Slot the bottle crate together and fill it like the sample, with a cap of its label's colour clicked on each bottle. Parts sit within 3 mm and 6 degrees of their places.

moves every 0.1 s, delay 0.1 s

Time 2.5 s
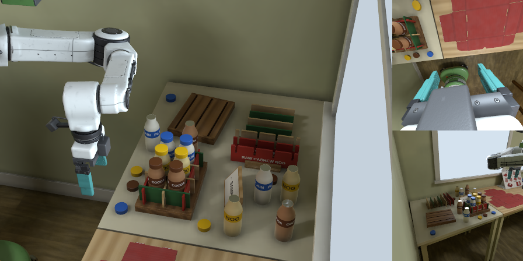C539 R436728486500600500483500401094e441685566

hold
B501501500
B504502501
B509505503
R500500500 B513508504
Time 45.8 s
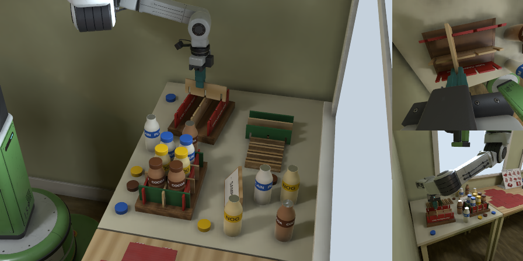C539 R502779656502600490462492408005e424698678

R500517500
R499512500
hold
hold
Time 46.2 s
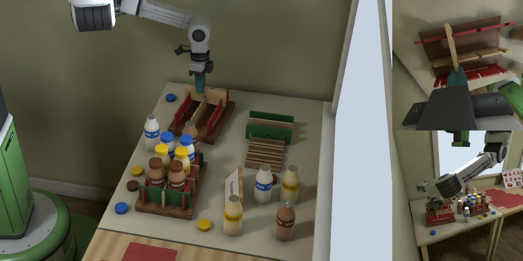C539 R502783656502600490463492408005e424701677

hold
R500500500500500500511
hold
R499501500501500503500
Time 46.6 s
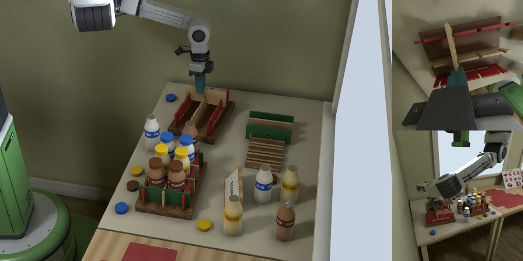C539 R502783656502600490463492408005e424701677

R499501500503500505500
R499501500
hold
hold
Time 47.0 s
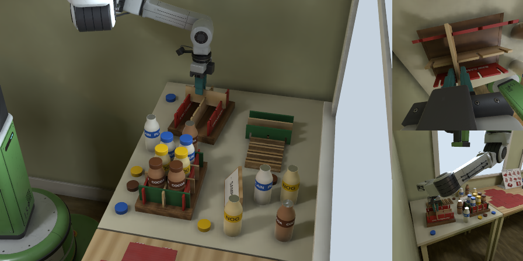C539 R502784656498600493463493407016e427700678

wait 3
R500505499500500500484
R500509499
R500507499
hold
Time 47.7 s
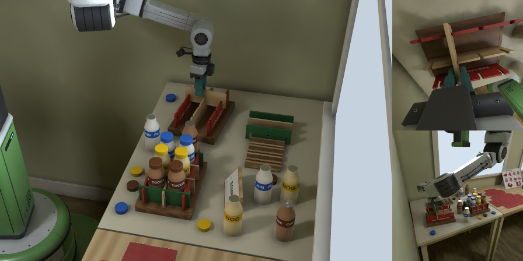C539 R502786655497600493463492407013e427702677

hold
hold
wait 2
R500498500
R500498501500500501500
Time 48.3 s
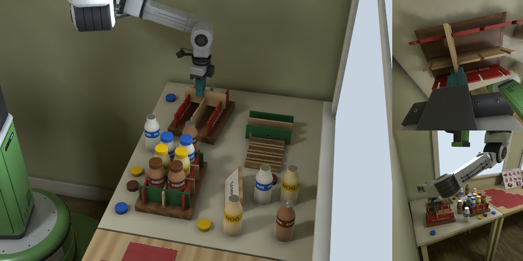C539 R502786655498600493463493407005e427701677

R500501501502500500500
R500504500
R500504500502500500500
R500502500
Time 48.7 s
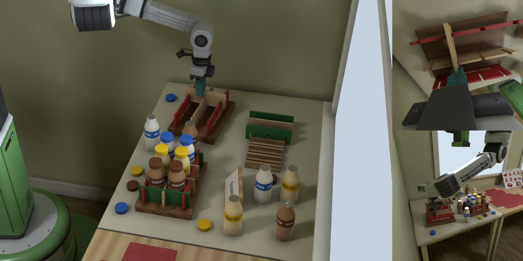C539 R502787656498600495463494407005e428702677

hold
hold
R500507500503500498500
R500513499505500498500e502502499
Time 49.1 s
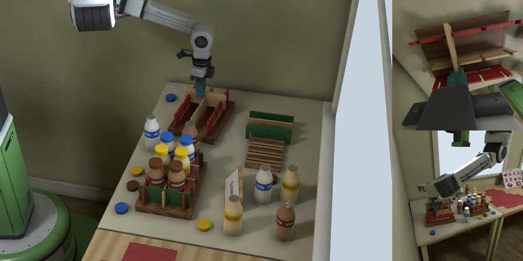C539 R502787656498600496463495407005e428702677

R500517499
R500517500501500499500
R499511500
hold
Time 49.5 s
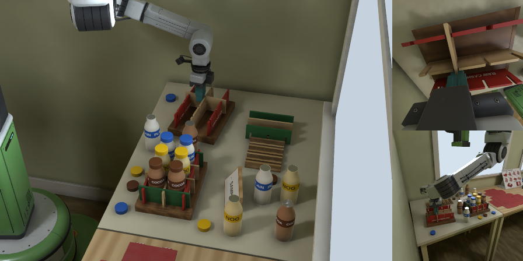C539 R502794656500600500463500407005e428704676

R500503500
hold
R500503500500500501513
R500501500
R500500500
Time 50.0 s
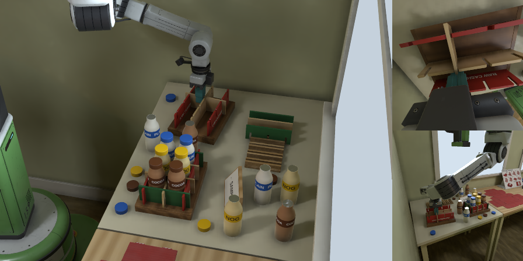C539 R502794656500600500463500407005e428704676

hold
R500499499
hold
hold
hold
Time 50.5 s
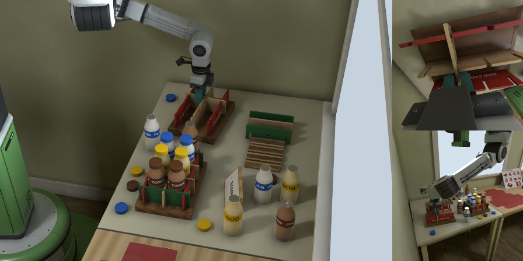C539 R502794655499600500463500407018e429704676

hold
R500492500
R500483500
R500470500
R503461499
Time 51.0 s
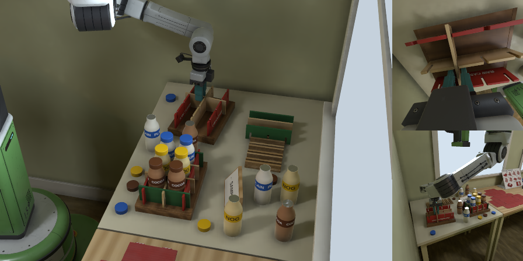C539 R502787655499600500463500407018e428700677

R510464496500499500500
R520474493e520486504
R533490488500498500500
R542503486500497500500
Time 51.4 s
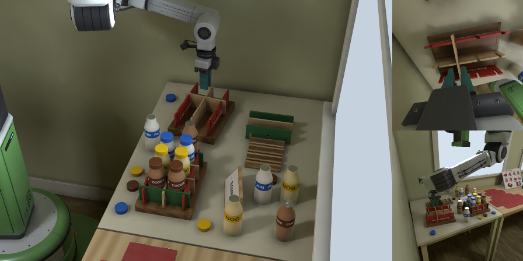C539 R511775653499600500464500407018e436695679

R547512483500496500500
R548513483500496499500
R547513483500497499500e547511483
R547513483500497499500e547507481
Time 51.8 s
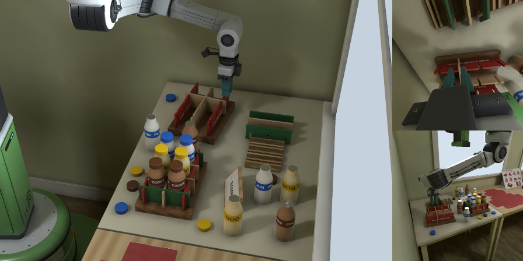C539 R531781645499600500469500405018e456701673

R548513483500497499500
R547513483500496499500
R545513484501496500500
R543511486501497500500
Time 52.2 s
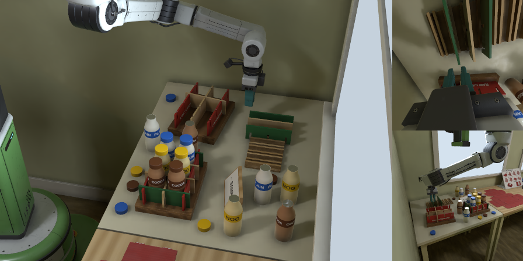C539 R550786638499600500475500403018e475704661

R533508489500498499500
R521505493
R510503498
hold
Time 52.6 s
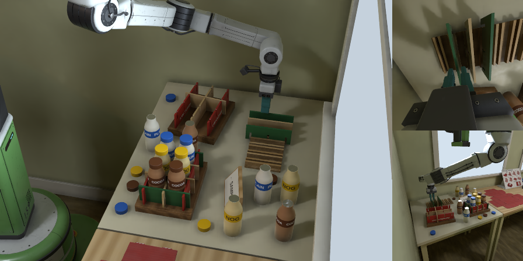C539 R561789634500600500476500403018e484706654

hold
R499499500
R500501500
R500509500
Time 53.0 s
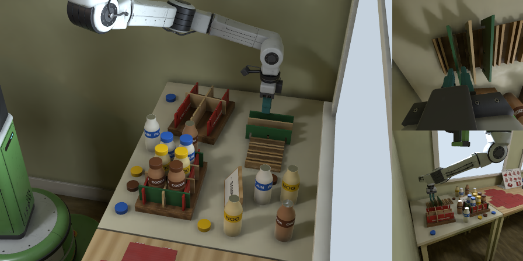C539 R561789635500600500476500403018e484706654

R500518500500499500500e503506494
R499521500
R499517501
R500510500
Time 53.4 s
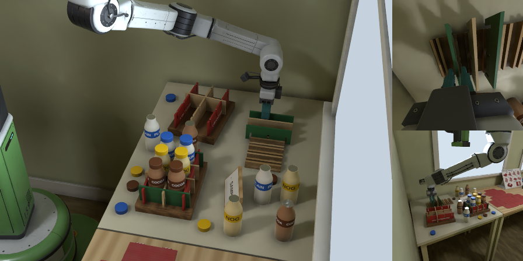C539 R560797635500600500477500403018e485709651

hold
hold
R499499500500500500482
hold
hold
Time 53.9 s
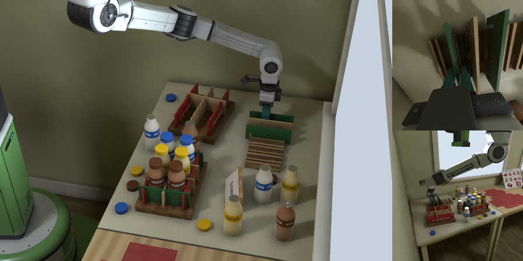C539 R560798635500600500477500403018e485709651

hold
hold
hold
R500498500
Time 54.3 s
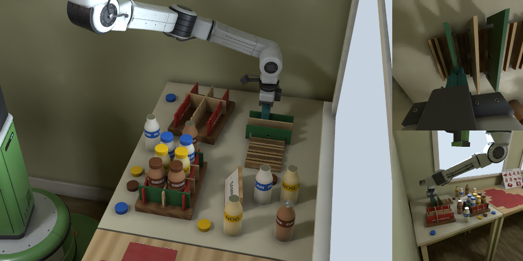C539 R560798635500600500477500403005e485709651

R500492500
R500484500
R500470500
R500460500e498479514
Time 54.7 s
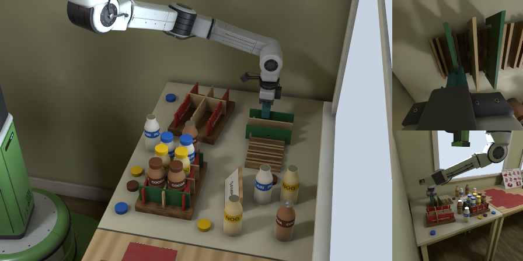C539 R560793635500600500477500403005e484706653

R500458500
R500465499
R500476500
R500486500
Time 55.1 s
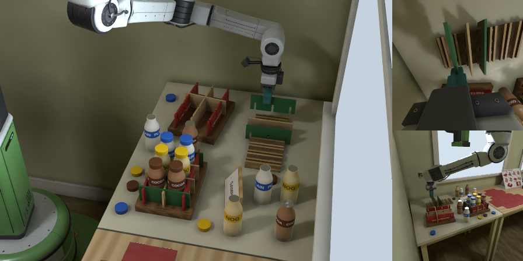C539 R561777635500600500477500403005e483699658

R500493500
hold
hold
hold
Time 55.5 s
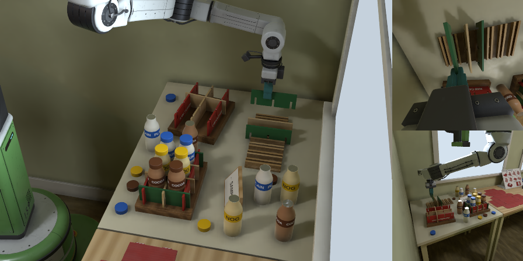C539 R561775635500600500477500403005e483698658

R493498504500501500500
R485496509
R474493517500502500500e475495520
R465490523500503500500e466492525
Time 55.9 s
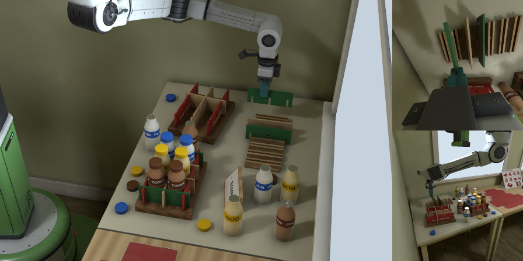C539 R555773639500600500475500403005e478697663

R458489528500503500500e457493527
R455491529500504501500e455494524
R455495529500504501500e454495521
R455497529500504501500e453495518
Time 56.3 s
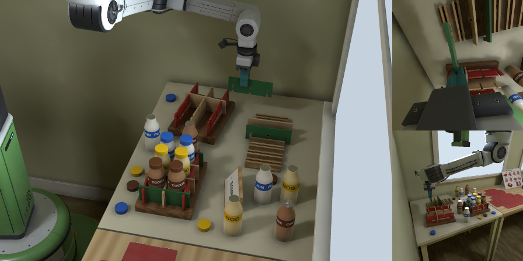C539 R536770651500600500470500405005e459695674

R454500530500503501500e452496515
R454501530500503501500
R456503528500504500500
R460505526500504500500
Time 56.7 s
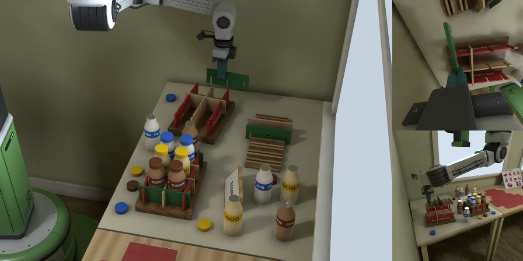C539 R517770664500600500465500406005e438694679

R470505520
R480503513500501501500
R490501506
hold
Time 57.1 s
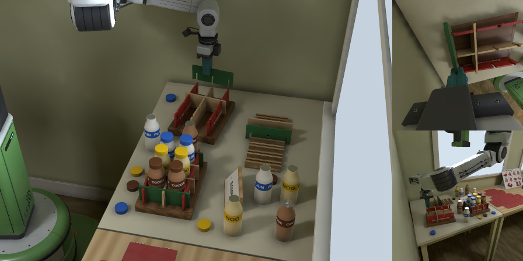C539 R508772670499600500463500407005e429694679

hold
hold
R500509500
R500519500e501507498
R500521500
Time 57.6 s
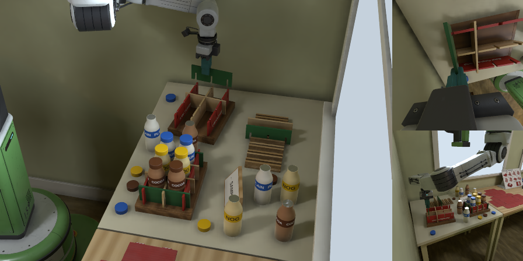C539 R508775670499600500463500407005e429695679

R500518501
R499522500
R499526500
R500520499
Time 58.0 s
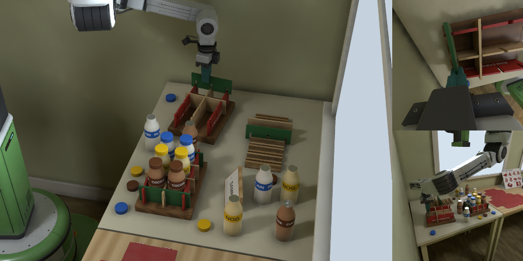C539 R507784670500600500463500407005e430700677

R500509499501500500500
R500502500
hold
R500501500
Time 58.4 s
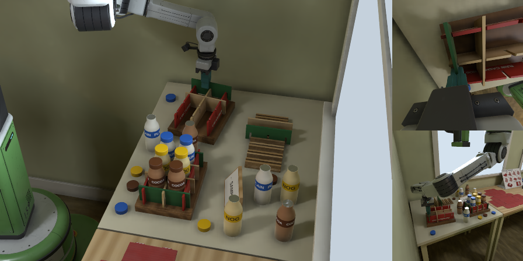C539 R508787670499600501463501407005e430702677

R500508500
R501516500
R501518500
R500515500
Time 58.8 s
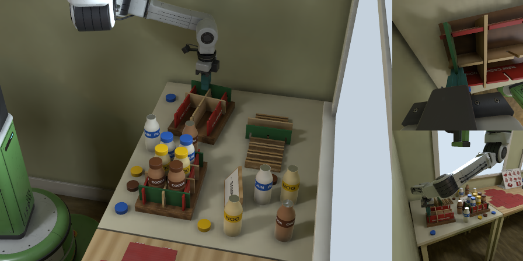C539 R508791670500600501463500407005e431705676

R500508500
hold
hold
R500502500500500500513
R500500500
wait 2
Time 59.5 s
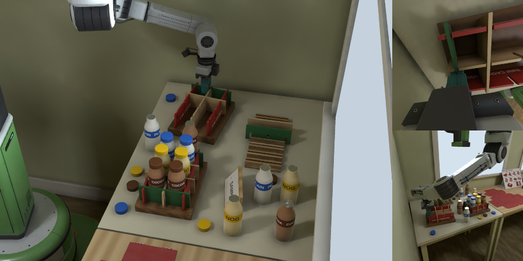C539 R508793670500600500463500407005e431705675

hold
R500499500
hold
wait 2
R500492500e501493503
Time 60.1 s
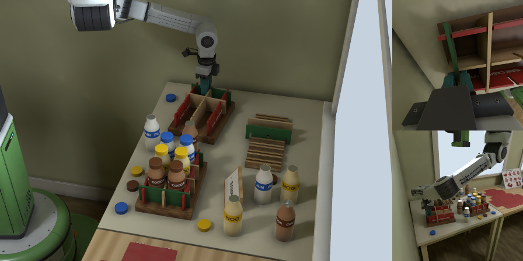C539 R508793670500600500463500407018e431705675

R500483500
R501470499
R502461497
R507464491
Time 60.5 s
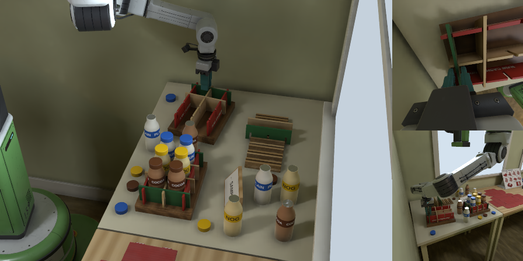C539 R508784670500600501463501407018e430699678

R515475483500499500500
R524490473500498500500e527495500
R530502466500497500500e536504495
R533509462500497500500e540511491
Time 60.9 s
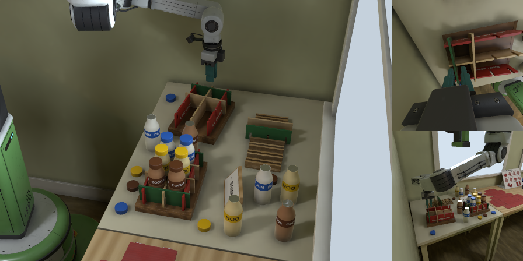C539 R515776661500600501465501406018e440697678

R533511461500497500500e540513488
R533511461500497500500e540512486
R533511462500497500500e541512483
R533511462500497500500e540511481
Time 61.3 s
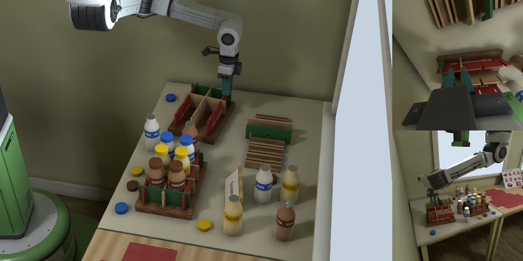C539 R530780645500600501469501405018e457702672

R533511461499497499500e539510479
R533511461500497499500
R533511462500497499500
R532511463500497500500
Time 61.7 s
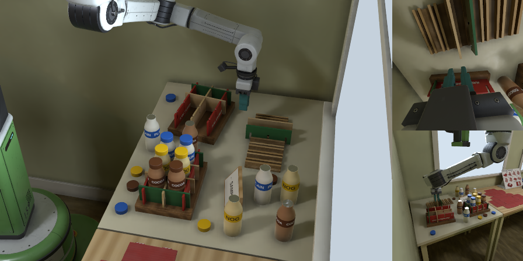C539 R544785628500600500473500404018e474706661

R529510466500498500500
R522507474500498499500
R515504484
R507502492
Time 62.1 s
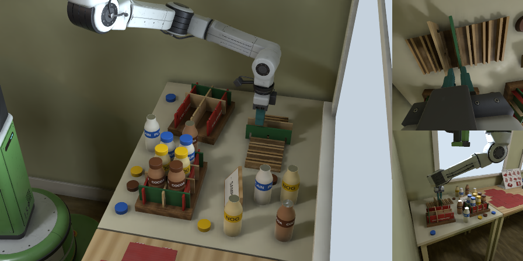C539 R555789615500600500477500403018e484709652

hold
hold
hold
hold
R500509501
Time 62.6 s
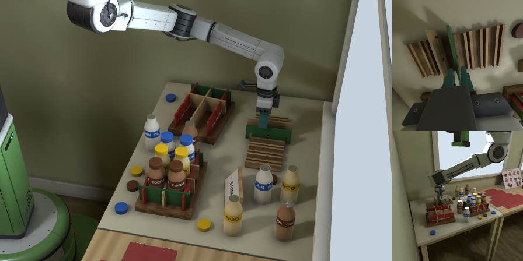C539 R556789614500600500477500403018e485709651

R500518501e502506495
R499521500
R500516500
R500509500
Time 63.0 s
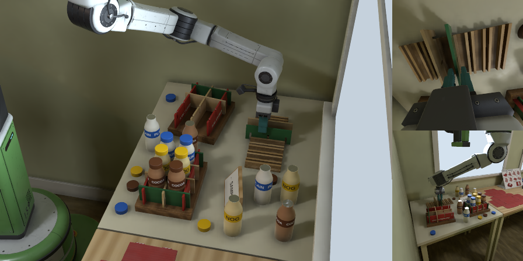C539 R556796614500600500477500403018e485712649

R500503500
R500500500
R500500500500500500482
hold
hold
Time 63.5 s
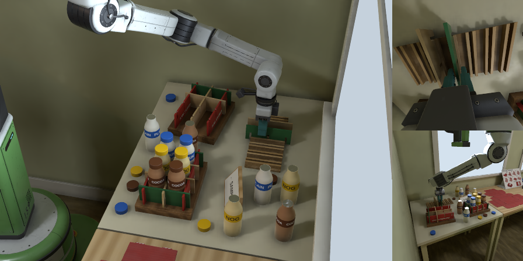C539 R556798614500600500477500403018e485713648

hold
hold
hold
R500498500
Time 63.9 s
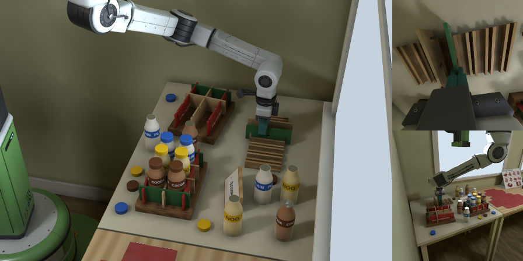C539 R556798614500600500477500403005e485713648

R500492500
R500483500
R500470500
R499460500e500480513
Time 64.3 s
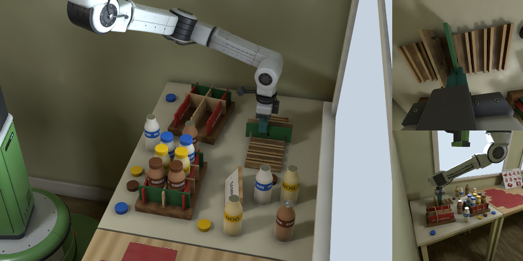C539 R556793614500600500477500403005e485710651

R500459500e501478512
R500465499e501482509
R500476500
R499485500
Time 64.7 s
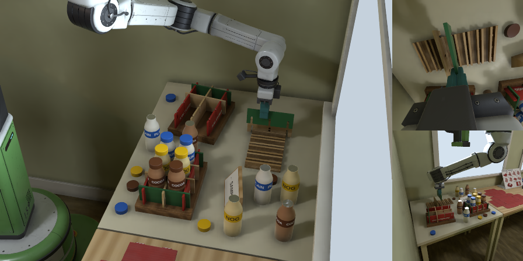C539 R556777614501600500477500403005e485702655

hold
R500498500
hold
hold
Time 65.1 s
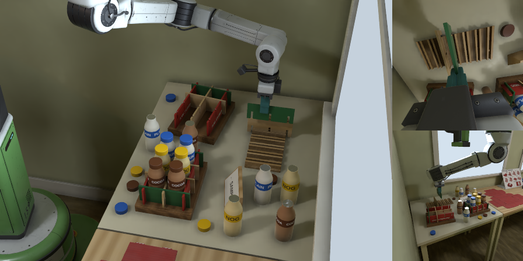C539 R556775614500600500477500403005e485702655

R492498501
R482496503500501500500
R468492506500502500500
R456490509500503501500e467496525
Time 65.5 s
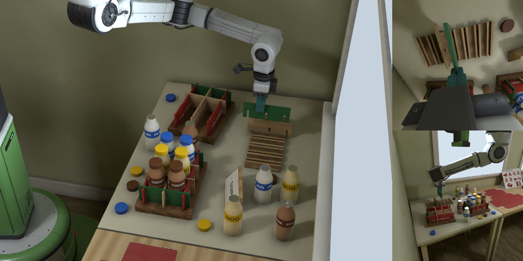C539 R548773616500600500475500403005e479702660

R448489510499504501500e460495527
R445490510499504501500e456495526
R444493510500503501500e454497523
R443496510500503501500e452497520
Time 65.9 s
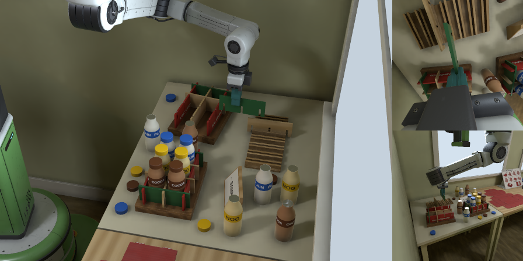C539 R526769620500600500470500404005e461700671

R443499510500504501500e450498517
R443502511500504501500e449496514
R445504510500504501500e449496511
R450505509500503501500e451494509
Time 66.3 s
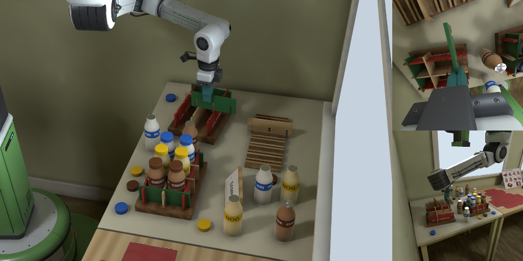C539 R502770625500600500465500406005e440699677

R462505507500502501500
R475503505500502500500
R488502502
hold
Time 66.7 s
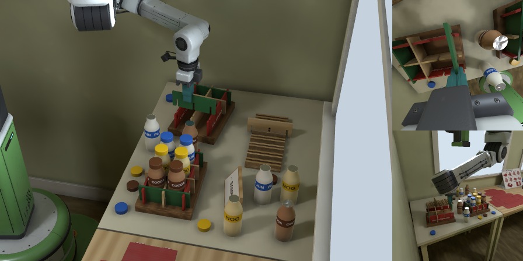C539 R490772627500600500462500407005e428697678

hold
hold
R500510500
R500520499
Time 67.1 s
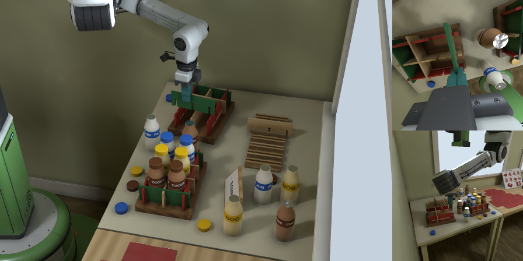C539 R490773627500600500462500407005e428698678

R500522499499500500500
R500519500
R500522500
R499526500
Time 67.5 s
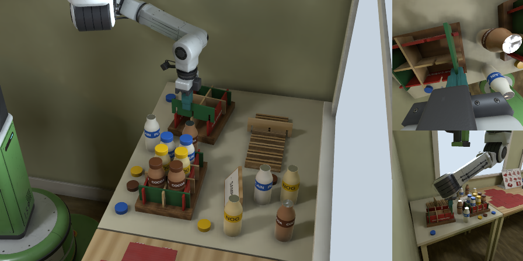C539 R490782627500600499462499407005e427703676

R499519500
R500508500
hold
R500502500
